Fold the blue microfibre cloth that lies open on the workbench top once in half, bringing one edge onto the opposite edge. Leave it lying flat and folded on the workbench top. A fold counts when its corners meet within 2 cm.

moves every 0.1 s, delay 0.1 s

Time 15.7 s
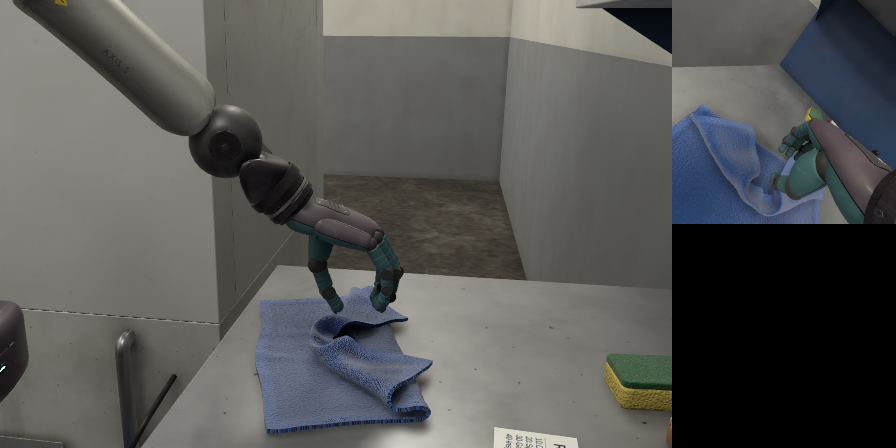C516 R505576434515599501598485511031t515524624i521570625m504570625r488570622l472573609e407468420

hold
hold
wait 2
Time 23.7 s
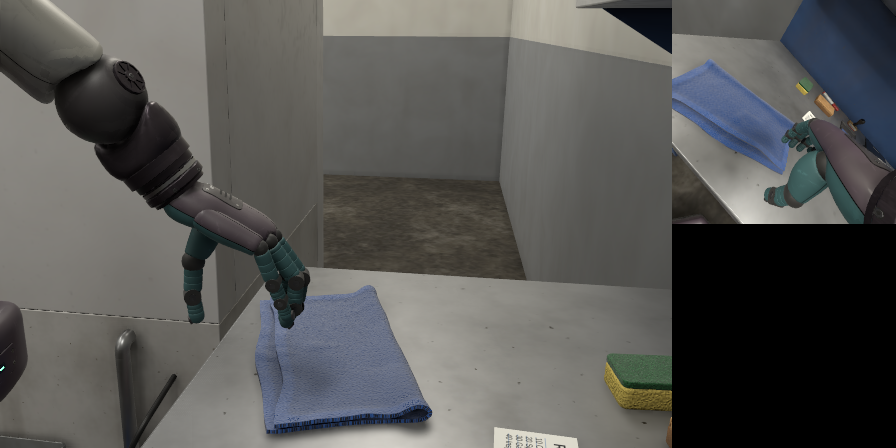C516 R475566406500600500599500512072t515503624i521590626m504590625r487591622l473591609e393454367

R495475506e496506464
R492470509e492507469
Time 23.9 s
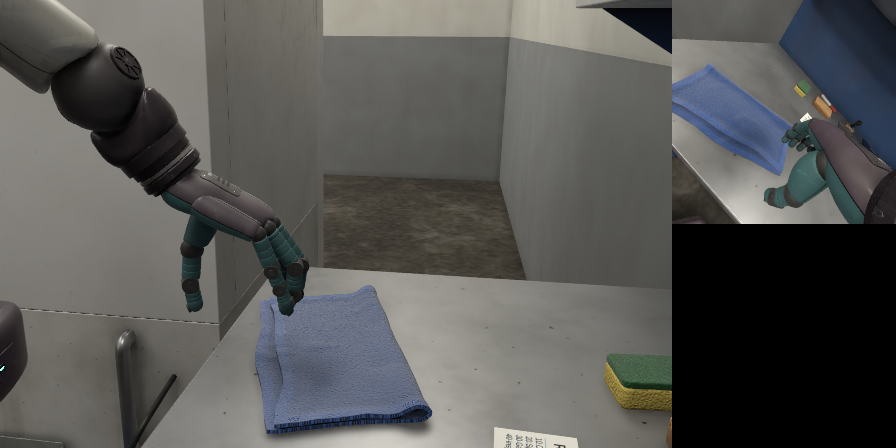C516 R475563406500600500599500512073t515503624i521590626m504591625r487591622l473591609e393455360

R490467512e489507474
R489468513e488505482
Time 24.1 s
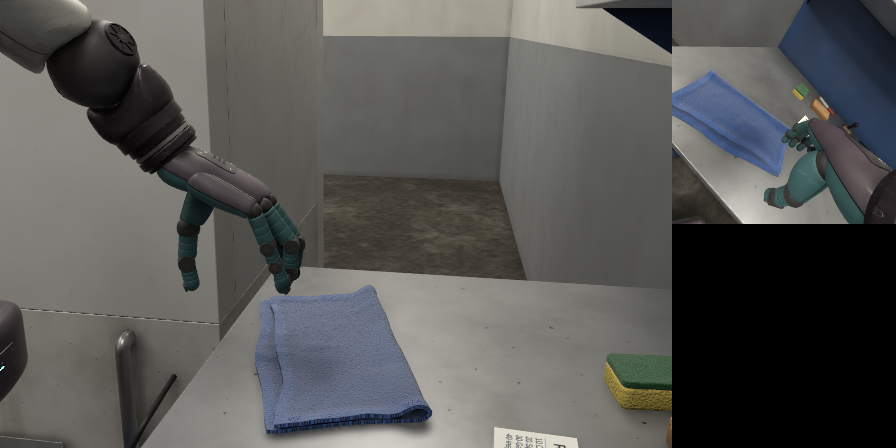C516 R474557408501600500599499512073t515503624i521590626m504591625r487591622l473591609e392456354

R489472513e489503489
R491478511e491502494
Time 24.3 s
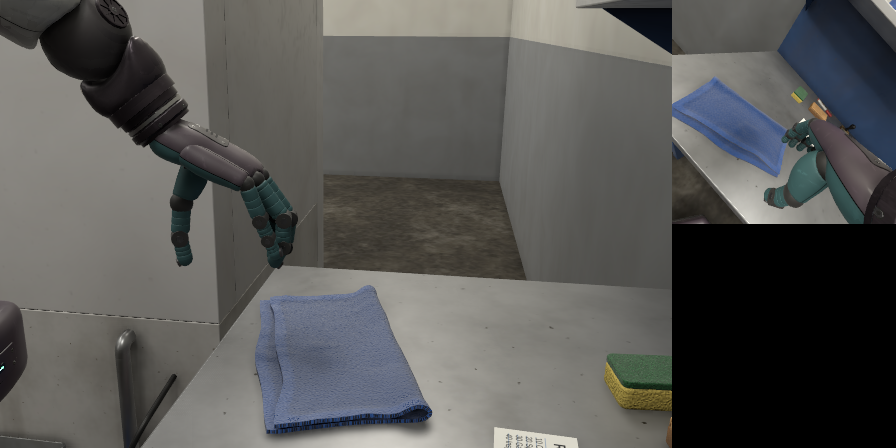C516 R472552410501600500599499512073t515503624i521590626m504591625r487591622l473591609e390457350

R494487507
hold
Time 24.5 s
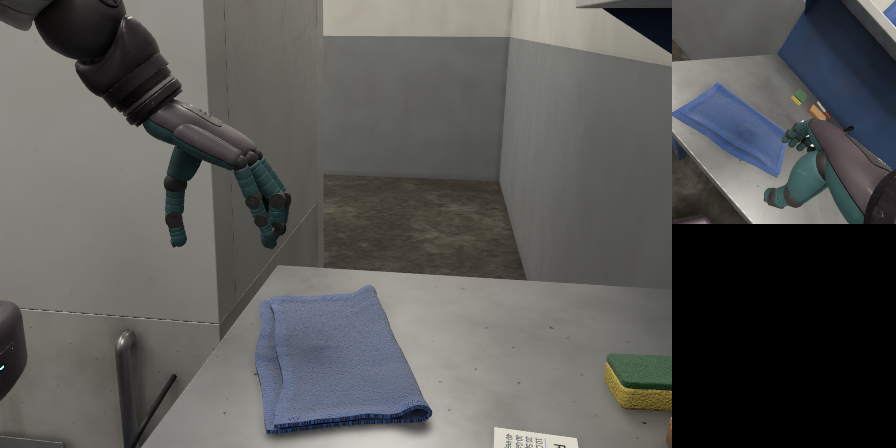C516 R471548412501600500599499512073t515503624i521590626m504591625r487591622l473591609e388458349

hold
hold
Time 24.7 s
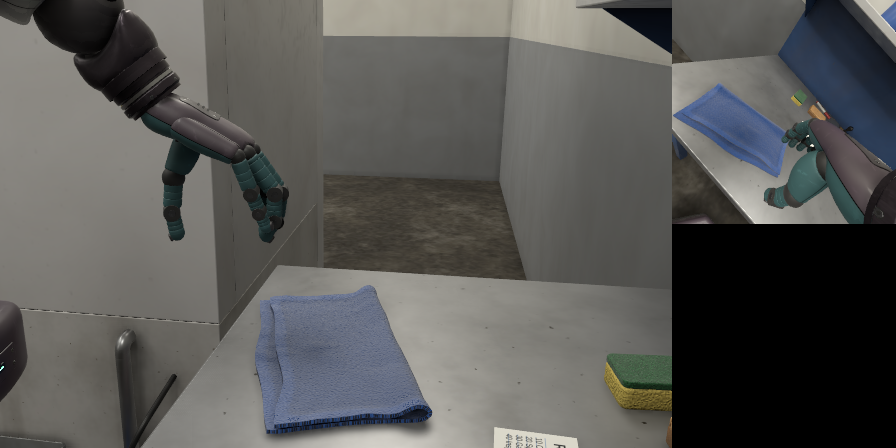C516 R470548413500600500599500512073t515503624i521590626m504591625r487591622l473591609e388458348

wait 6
R499499499
hold
hold
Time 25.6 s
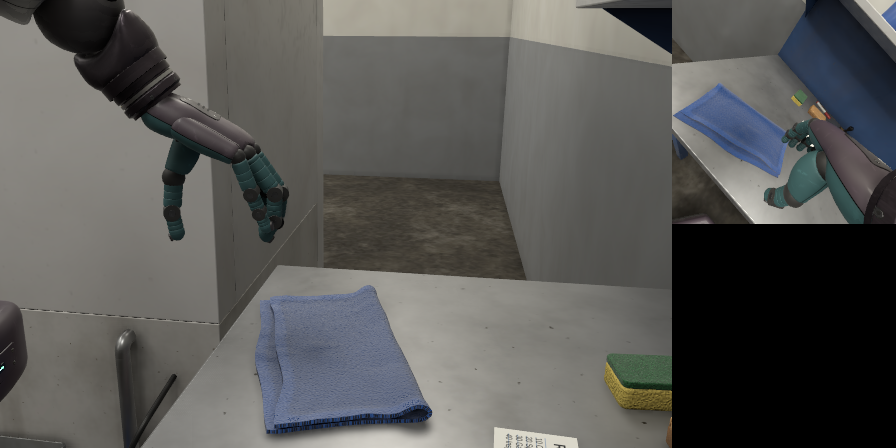C516 R470548413500600500599500512073t515503624i521590626m504591625r487591622l473591609e388458348

hold
hold
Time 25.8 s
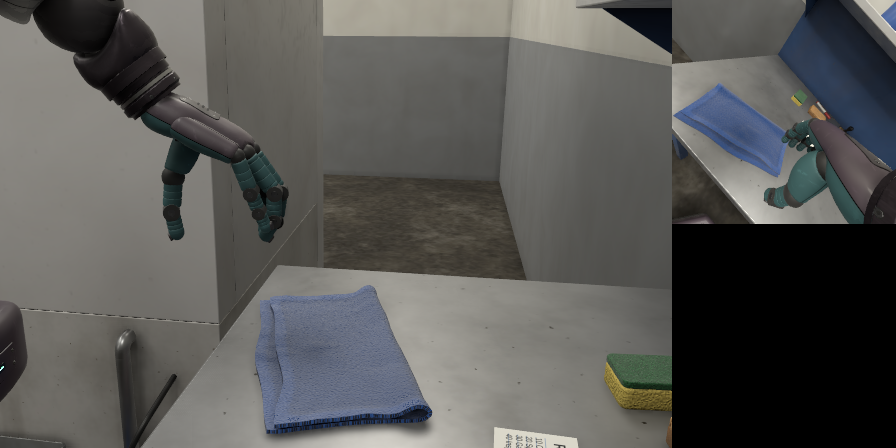C516 R470547413500600500599500512073t515503624i521590626m504591625r487591622l473591609e388458348

hold
hold
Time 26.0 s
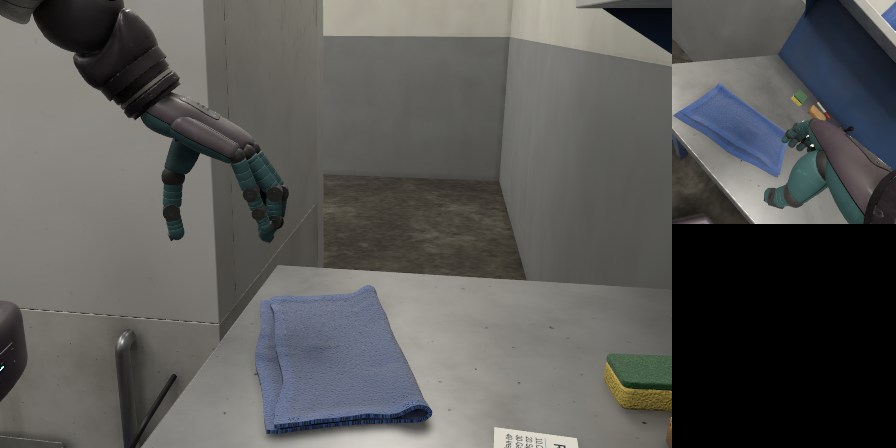C516 R470547413500600500599500512073t515503624i521590626m504591625r487591622l473591609e388458348

done
